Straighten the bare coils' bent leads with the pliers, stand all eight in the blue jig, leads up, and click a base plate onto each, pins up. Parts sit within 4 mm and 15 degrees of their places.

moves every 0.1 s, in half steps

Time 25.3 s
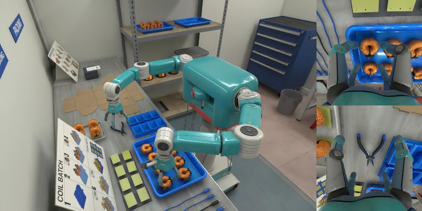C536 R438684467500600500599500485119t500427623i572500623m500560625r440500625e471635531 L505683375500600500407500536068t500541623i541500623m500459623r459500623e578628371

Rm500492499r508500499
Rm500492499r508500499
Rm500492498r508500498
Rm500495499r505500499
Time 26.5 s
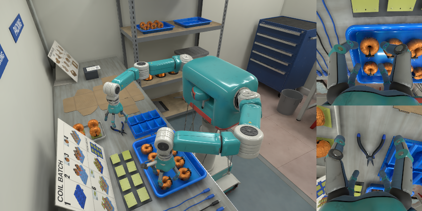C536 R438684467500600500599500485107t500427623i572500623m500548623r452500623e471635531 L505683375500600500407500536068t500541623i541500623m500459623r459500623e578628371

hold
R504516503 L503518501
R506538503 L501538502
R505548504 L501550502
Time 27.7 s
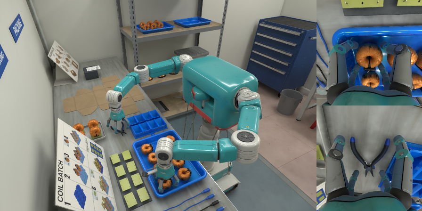C536 R439697467500600500599500485107t500427623i572500623m500548623r452500623e470641533 L505696375500600500407500536068t500541623i541500623m500459623r459500623e577634371

R501500502 Lt500495500i495500500m500505500r505500500
R501504502 Lt500495500i495500500m500505500r505500500
R503506501 Li495500500m500505500r505500500
R503506501 Lt500500499i500500499m500505500r505500500
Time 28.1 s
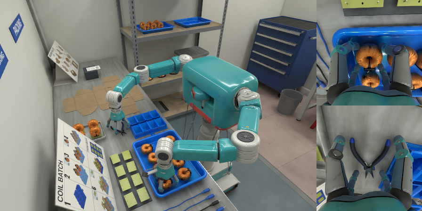C536 R439698467500600500599500485107t500427623i572500623m500548623r452500623e470642533 L505696375500600500407500536060t500537623i537500623m500464623r464500623e577634371

R503506501 Lm500502500r502500500
R500508500 Lt500491498i489500497m500510497r510500497
R500508500 Lt500484496i478500494m500519494r519500494
R503496501 Lt500479494i471500491m500527490r527500490
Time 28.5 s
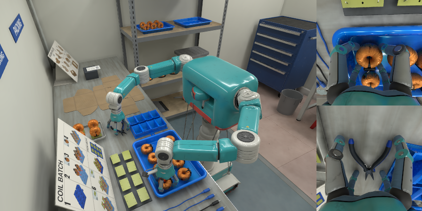C536 R438700467500600500599500485108t500427623i572500623m500549623r452500623e471643532 L505696375500600500407500536057t500536623i536500622m500466623r466500623e577634371

R503496501
Lm500526490
hold
hold
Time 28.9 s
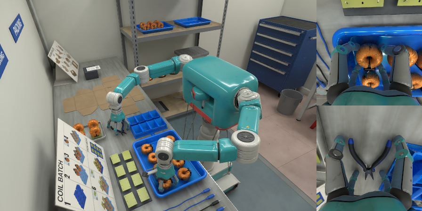C536 R439699467500600500599500485107t500427623i572500623m500548623r452500623e470643533 L505696375500600500407500536056t500536623i536500623m500466623r466500623e577634371

hold
Rt500502500i499500500m500498500r501500500
R501498502t500506500i495500500m500495500r505500500
R501500502t500507500
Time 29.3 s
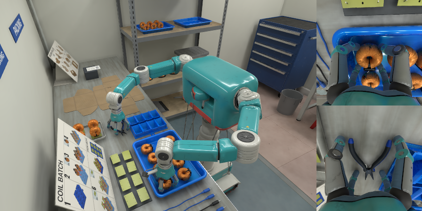C536 R439699467500600500599500485103t500430623i571500623m500547623r453500623e470643533 L505696375500600500407500536056t500536623i536500623m500466623r466500623e577634371

Rt500508500i496500500m500495500r505500500
R501502502t500508500i496500500m500495500r505500500
Rt500508500i496500500m500495500r505500500
Rt500508500i496500500m500495500r505500500
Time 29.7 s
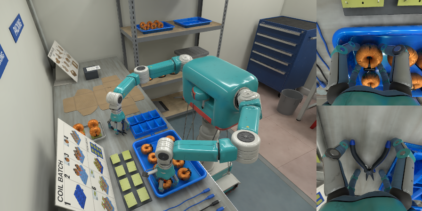C536 R439700467500600500599500485092t500440623i565500624m500545623r458500623e470643533 L505696375500600500407500536056t500536623i536500623m500466623r466500623e577634371

Rt500507500i496500500m500495500r505500500
Rt500507500i496500500m500495500r505500500
Rt500506500i496500500m500495500r505500500
Rt500506500i496500500m500501500r505500500
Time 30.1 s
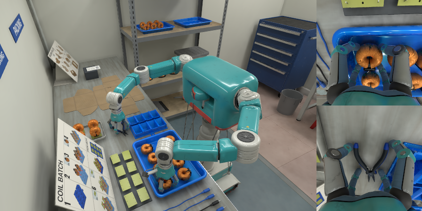C536 R439700467500600500599500485081t500448623i561500623m500542623r462500623e470643533 L505696375500600500407500536056t500536623i536500623m500466623r466500623e577634371

Rt500505500i496500500m500501500r505500500
Rt500504500i496500500r506500500
Rt500504500i496500500
R501500502t500504500i495500500r506500500
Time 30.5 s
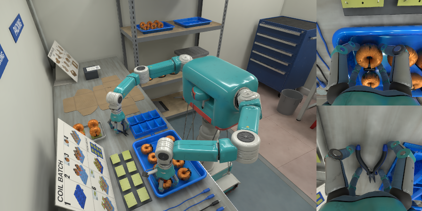C536 R439700467500600500599500485076t500453623i557500623m500542623r466500623e470643533 L505696375500600500407500536056t500536623i536500623m500466623r466500623e577634371

Rt500505500i495500500r506500500
Rt500505500i495500500r506500500
R501502502t500505500i495500500r506500500
Rt500505500i495500500r506500500
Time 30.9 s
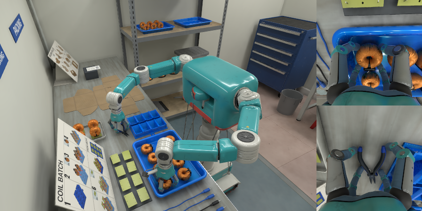C536 R439700467500600500599500485071t500458623i553500623m500543623r471500623e470643533 L505696375500600500407500536056t500536623i536500623m500466623r466500623e577634371

Rt500505500i495500500r506500500
Rt500505500i500500501r506500500
R501500502502500499500t500505499i501500500r501500499 Li473501491m501526490r526501490
Rt500506500 Li473501491m501526490r526501490
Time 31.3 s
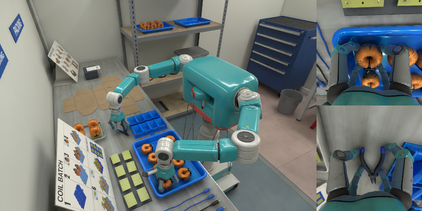C536 R438699467500600500599500485066t500463623i552500623m500543623r474500624e470643532 L505696375500600500407500536056t500536623i536500623m500466623r466500623e577634371

Rt500505500 Li473501491m501526490r526501490
Rt500507498i487500499m500487498r513500495 Li473501491m501526490r526501490
R504502503t500518493i467500494m500468491r529500486 Li473501491m501526490r526501490
Rt500528486i453500485m500455479r538500474 Li473501491m501526490r526501490
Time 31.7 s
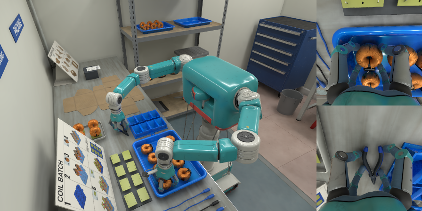C536 R439700468500600501599500485049t500472621i544500622m500535622r482500620e471643532 L505696375500600500407500536056t500536623i536500623m500466623r466500623e577634371

Ri458500485m500462481r533500476 Li473501491m501526490r526501490
R500500500t500521489 Li473501491m501526490r526501490
Ri460500485m500464482 Li473502491m501526490r526502490
Rt500520490 Li473502491m502526490r526502490
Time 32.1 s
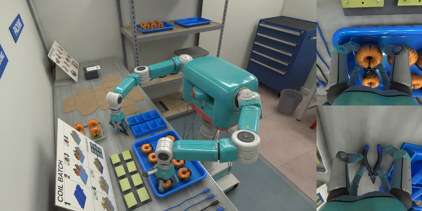C536 R439700468500600501599500485045t500475620i542500622m500533621r482500620e471643532 L505696375500600500407500536056t500536623i536500623m500466623r466500623e577634371

Li473502491m502526490r526502490
Li473502491m502526490r526502490
Li473502491m502526490r526502490
Li473502491m502526490r526502490
Li473502491m502526490r526502490
Li473502491m502526490r526502490
Li473502491m502526490r526502490
R501492502 L501482502i473502491m502526490r526502490
R501480502 L501460502i473502491m502526490r526502490
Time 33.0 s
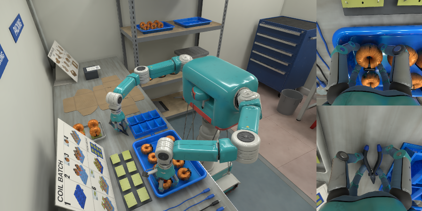C536 R439700468500600501599500485045t500475620i542500622m500533621r482500620e471643532 L505695375500600500407500536056t500536623i536500623m500466623r466500623e577634371

R502460499 L497434506500496500500i473502490m502526490r526502490
R504442500i460501485m499464482r533500475 L494416517502492499500i473502490m502526490r526502490
R509426504495506498500 L481426540505482497500i473502491m502526490r526502490
R517416511486512496500 L466452567510470492500i473502491m502526490r526502490
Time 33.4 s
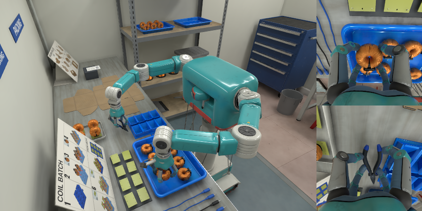C536 R439689468500600499599500483045t500475620i542500622m500533621r482500620e470637534 L503681379501600502404500530056t500536623i536500623m500466623r466500623e575628372

R530436518477522492500 L460470584511460491500i473502490m502526490r526502490
R542472527469532490500 L457478588511458491500i473502490m502526490r526502490
R551496531464536488500 L459480587511458491500i473502490m502526490r526502490
R554502532461536487500 L459480587511460494500i473502491m502526490r526502490
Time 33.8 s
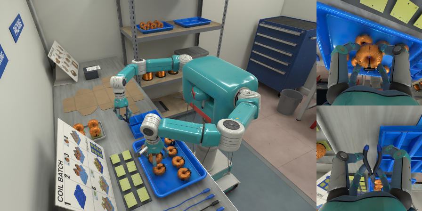C536 R446681471504598481594490467045t500475620i542500622m500533621r483500620e464638553 L495677395505599510400505504056t500536623i536500623m500466623r467500623e562627380

R556504531460538486500 L459480587511460494500i473502491m502526490r526502490
R556504531463538486500 L458482585511458491500i473502490m502526490r526502490
R556506531463536486500t500519491i460501484m499464481r533501474 L458482585511458491500i473502490m502526490r526502490
R556506531463536486500i460501484m499464481r533501474 L461482586512458493500i473502490m502526490r526502490
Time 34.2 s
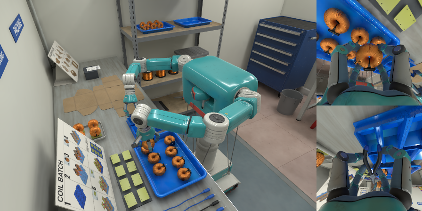C536 R459683478503587450578467447045t500475620i542500622m500533621r483500620e465645576 L484674416507597522405513471056t500536623i536500623m500466623r467500623e552627389

R559508524463536486500i460501484m499464481r533501474 L461480583511460494500i473502490m502526490r526502490
R561510512464536488500i460501484m499464481r533501474 L462482580511462494500i473503490m503526490r526502490
R556514490475526491500i460501485m499464482r533501474 L466484571511466494500i473503490m503526490r526503490
R543514467485512494500i460501485m499464482r533501474 L474486556508472493500i473503490m503526490r526503490
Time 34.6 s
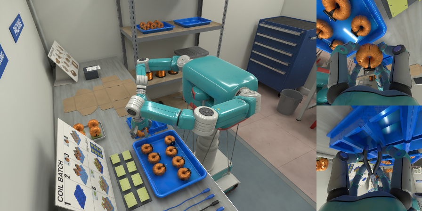C536 R470685480495572431560447440045t500475620i542500622m500533621r483500620e469652588 L476671433504595531418521447056t500536623i536500623m500467623r467500623e544627398

R531512460i460501484m499464481r533501474 L481488540505480497500i473503490m503526490r526503490
R519512471i460501484m498464481r533501474 L488490527504488498500i473503490m503526490r526503490
R506506483i460501484m498464481r533501474 L494492515502494499500i473503490m503526490r526503490
Ri460502484m498464481r533501474 Li473503490m503526490r526503490
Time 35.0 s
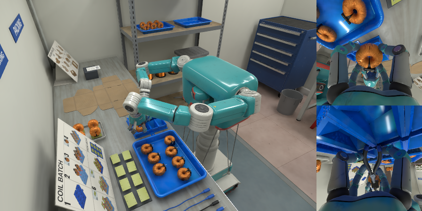C536 R474687474494571429559445440045t500475620i542500622m500533621r483500620e468656583 L473670440503594534424524439056t500536623i536500623m500467623r467500623e541627403

Ri460502484m498464481r533501474 Li473503490m503526490r526503490
Ri460502485m498464482r533501474 Li473503490m503526490r526503490
Ri460502485m498464482r533501474 Li473503490m503526490r526503490
Rt500518492i460502485m498464482r533501474 Li473503490m503526490r526503490
Ri460502485m498464482r533501474 Li473503490m503526490r526503490
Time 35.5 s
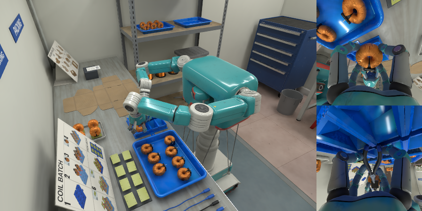C536 R474687474494571430559446440045t500475620i542500622m500533621r483500620e468656583 L473670440503594534424524439056t500536623i536500623m500467623r467500623e541627403

Ri460502485m498464482r533501474 Li473503490m503526490r526503490
Ri460502485m498464482r533501474 Li473503490m503526490r525503490
Ri460502485m498464482r533501474 Li473503490m503526490r525503490
Ri460502485m498464482r533502474 Li472503490m503526490r525503490
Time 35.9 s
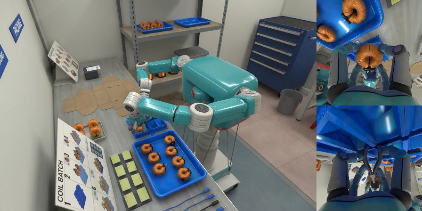C536 R474687474494571430559446440045t500475620i542500622m500533621r483500620e468656583 L473670440503594534424524439056t500536623i536500623m500467623r467500623e541627403

Ri460502485m498464482r533502474 Li472503490m503526490r525503490
Ri460502485m498464482r533502474 L502496499i472503490m503526490r525503490
Ri460502485m498464482r533502474 L504496498i472503490m503526490r525503490
Ri460502484m498464481r533502473 Li472503490m503526490r525503490
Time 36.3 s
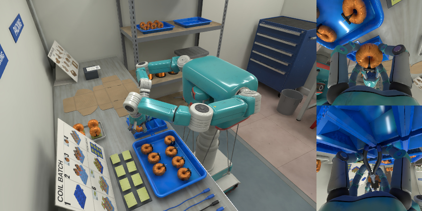C536 R474687474494571430559446440045t500475620i542500622m500533621r483500620e468656583 L473670440503594534424524439056t500536623i536500623m500467623r467500623e541627403

Ri460502484m498464481r533502473 Li472503490m503525490r525503490
Ri460502484m498464481r533502473 L502496499i472503490m503525490r525503490
Ri460502484m498464481r533502473 Li472503490m503525490r525503490
R508498489i460502484m498464481r533502473 Li472503490m503525490r525503490
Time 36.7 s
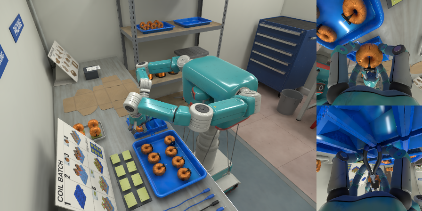C536 R474687474494571430559446440045t500475620i542500622m500533621r483500620e468656583 L473670440503594534424524439055t500536623i536500623m500467623r467500623e541627403

R515488469498502496500i460502484m498464481r533502473 Li472503490m503525490r525503490
R523474446496504493500i460502484m498464481r533502473 Li472503490m503525490r525503490
R523462435496506493500i460502484m498464481r533502473 Li472503490m503525490r525503490
R521454438497506495500i460502484m498464481r533502473e493502426 Li472503490m503525490r525503490
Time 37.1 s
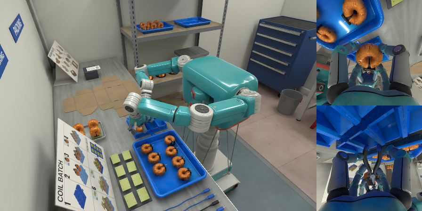C536 R478681463495570429555442439045t500475620i542500622m500533621r483500620e466657572 L473670439503594534424524439055t500536623i536500623m500467623r467500623e541627403

R512456448i460502484m498464481r533502473e498506435 Li472503490m503525490r525503490
R499466462i460503485m498464482r533502473 Li472503490m503525490r525503490
R488482482i461503485m497464482r533502474 Li472503490m503525490r525503490
R484494495i461503485m497464482r533502474 Li472503490m504525490r525503490
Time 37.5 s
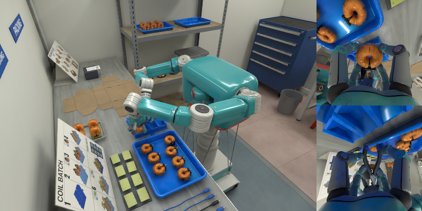C536 R478676456495570428554442439045t500475621i541500622m500533621r483500620e466657562 L473670439503594534424524439055t500536623i536500623m500467622r467500623e542627403

R483498502i462503485m497464482r533502473 Li472503490m504524491r525503491
R484498504i462503485m497464482r533502473 L506494506500500500500i472504490m504524491r525504491
Ri462503485m497464482r533502473 Li472504490m504523492r525504491
Ri464503485m497464482r534502472 Li473504490m504523491r525504490
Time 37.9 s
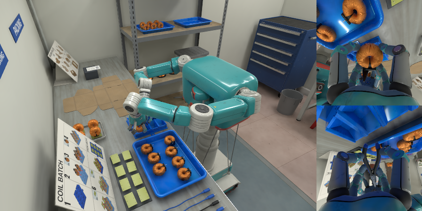C536 R476676456495569428555442440044t500475621i538500623m500533621r483500620e466657563 L473670439502594534425524439056t500536623i535500623m500467622r466500623e541627403

Rt500520489r532500476 Li473504490m504523491r525504490
R493498504 Li473504490m504523491r525504490
Rt500510494i481500492m500467483 Li473504490m503523491r526504490
R493500504t500499502i501500504r529500477 L504496500i473504490m503523491r526504490
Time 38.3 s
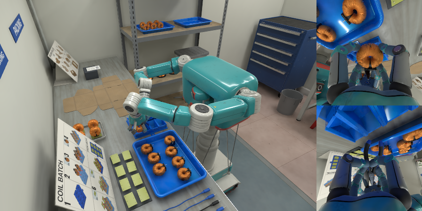C536 R476675456495569428555442440023t500493611i508500611m500529621r485500620e466657563 L472670439502594534425524438056t500537623i535500623m500467622r466500623e541627403

R493500504t500497503i504500506 Li473504490m503523492r526504490
Ri502500503 Li473504490m503523492r526504490
Rt500500499i499500499 Li473504490m503523492r526504490
Rt500501499i497500498 Li473504490m503522492r526504490
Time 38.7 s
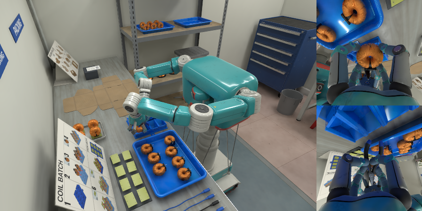C536 R476676456495569428555442440025t500491613i510500615m500529621r485500620e466657563 L472670439502594534425524438056t500537623i535500623m500467622r466500623e541627403

R503496501500500500500 L503494501500500500500i473505490m503522492r526505490
Ri499500500 Li473505490m503522492r526505490
Li473505490m503522492r526505490
Rm500470484r527500478 Li473505490m503522492r526505490
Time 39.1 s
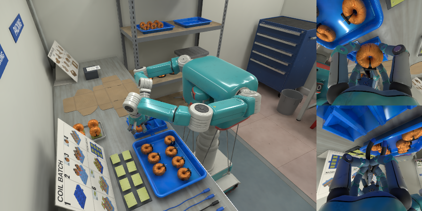C536 R477675455495569428556442441023t500491613i509500615m500528620r487500619e466657562 L472670439502594534426524438056t500536623i535500623m500467622r466500623e541627403

Li473505490m503522492r526505490
Li473505490m503522492r526505490
Li473505490m503522492r526505490
Li473505490m503522492r526505490
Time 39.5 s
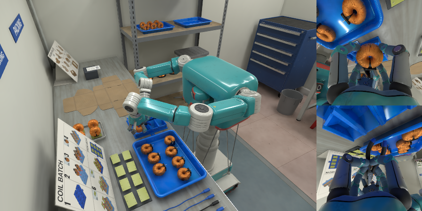C536 R477675455495569428556442441023t500491613i509500615m500528620r487500619e466657562 L472670439502594534426524438056t500536623i535500623m500467622r466500623e541627403

Li473505490m503522492r526505490
Li473505490m503522492r526505490
Li473505490m503522492r526505490
Li473505490m503522492r526505490
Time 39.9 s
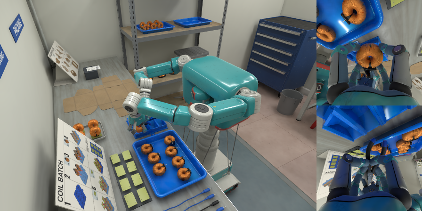C536 R477675455495569428556442441023t500491613i509500615m500528620r487500619e466657562 L472670439502594534426524438056t500536623i535500623m500467622r466500623e541627403

Li473506490m503522492r526506490
Li473506490m503521492r526506490
Li473506490m503521493r526506490
Li473506490m503521493r526506490
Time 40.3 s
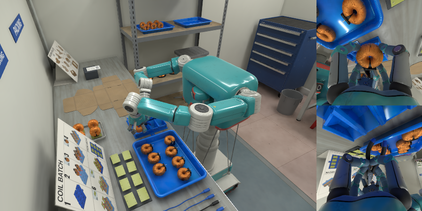C536 R477675455495569428556442441023t500491613i509500615m500528620r487500619e466657562 L472670439502594534426524438056t500536623i535500623m500467622r466500623e541627403

Lt500479493i473506490m503521493r526506490
Li473506490m503521493r526506490
Li473506490m503521493r526506490
Li473506490m503521493r526506490
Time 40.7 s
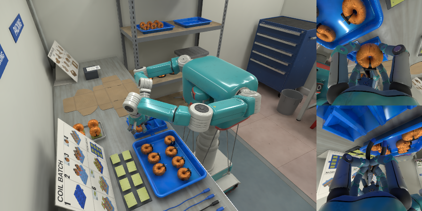C536 R477675455495569428556442441023t500491613i509500615m500528620r487500619e466657562 L472670439502594534426524438056t500536623i535500623m500467622r466500623e541627403

R498504513 Li473506490m503521493r526506490
R504512528 Li473506490m502521493r526506490
R497520536505498502500 Li473506490m502521493r526506490
R476520536514492504500 Li473506490m502521493r526506490
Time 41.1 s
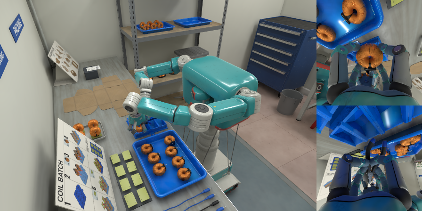C536 R477678460496571430558444441023t500492613i509500615m500528620r487500619e466658566 L472670440502594534426524438056t500536623i535500623m500467622r466500623e541627403

R456516529523484505500 Li473506490m502521493r526506490
R442508519528480505500 Li473506490m502521493r526506490
R443502509529478507500r524500479 Li474506491m502521493r526506490
R444500506530476509500 Li474506491m502521493r526506490
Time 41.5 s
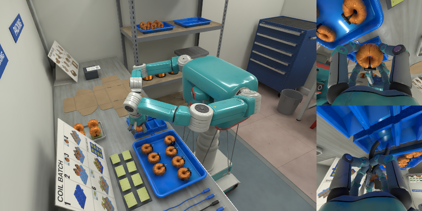C536 R465681464502584445569460440024t500492613i509500614m500529620r491500618e465651565 L472670439502594534425524438056t500536623i535500623m500467623r466500623e541627403

R445498508530476509500 Li473506490m502521493r526506490
R445498508530476509500 Li473506490m502521493r526506490
R444500506528476510500r523500480 Li473507490m502521493r526507490
R446500505528476510500 Li473507490m502521493r526507490
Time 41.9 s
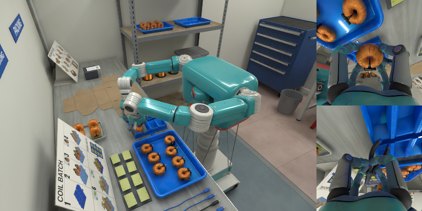C536 R453682465505594465582476447024t500492613i509500614m500529620r491500618e464645555 L472670439502594534425524438056t500536623i535500623m500467623r466500623e541627403

R446500505530476509500 Li473507490m502521493r526507490
R446500505530476509500 Li473507490m502521493r526507490
R446502505528476510500 Li473507490m502521493r526507490
R444504506529476511500 Li473507490m502521493r526507490
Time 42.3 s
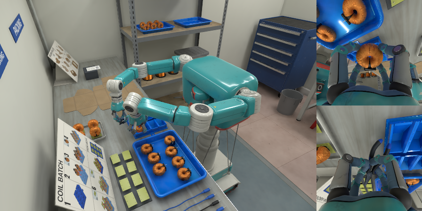C536 R441683466503599487591492460024t500492613i509500614m500529620r492500618e467639541 L472670439502594534425524438056t500536623i535500623m500467623r466500623e541627403

R453514506525478509500 Li473507490m502521493r526507490
R466534505520484507500 Li473507490m502521493r526507490
R478546505512492505500 Li473507490m502521493r526507490
R490538503 Li473507490m502521493r526507490
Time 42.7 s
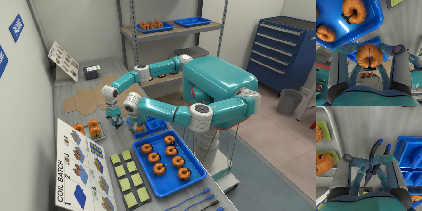C536 R434691467500600500595500469024t500492613i510500614m500530620r492500618e472639529 L472670439502594534425524438056t500536623i535500623m500467623r466500623e541627403

R498522501 Li473507490m502520493r526507490
R503508501 Li473507490m502520493r526507490
Li473507490m502520493r526507490
Li473507490m502520493r526507490
Li473507490m502520493r526507489
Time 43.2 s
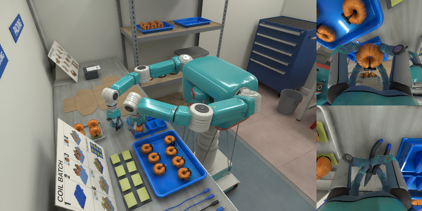C536 R434693467500600500595500469024t500492613i510500614m500530620r492500618e472640529 L472670439502594534425524438056t500536623i535500623m500467623r466500623e541627403

Li473507490m502520494r526507490
Li473507490m502520494r525507490
R503494501 Li473507490m502520493r525507490
Lt500479493i473507490m502520493r525507490
Li473507490m502520493r525507490
Li473507490m502520493r525507490
